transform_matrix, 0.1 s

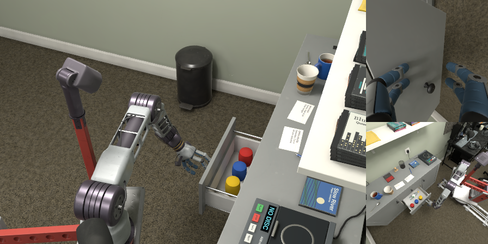R 626 558 126, 64 -18 -75, -69 29 -66, 75, tips 18 -44 146, 18 47 147, -18 48 146, -18 -47 147. Camera 629 -791 1724, -4 72 -69, 100 3 -3
matrix: -0.331 -0.692 0.641 0.626 -0.942 0.286 -0.178 0.558 -0.060 -0.663 -0.746 0.126; gripper: 0.075; thumb: 0.018 -0.044 0.146; index: 0.018 0.047 0.147; middle: -0.018 0.048 0.146; ring: -0.018 -0.047 0.147

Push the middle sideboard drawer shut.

matrix: -0.331 -0.693 0.640 0.664 -0.942 0.287 -0.177 0.541 -0.061 -0.661 -0.748 0.126; gripper: 0.081; thumb: 0.018 -0.050 0.147; index: 0.018 0.048 0.147; middle: -0.018 0.047 0.146
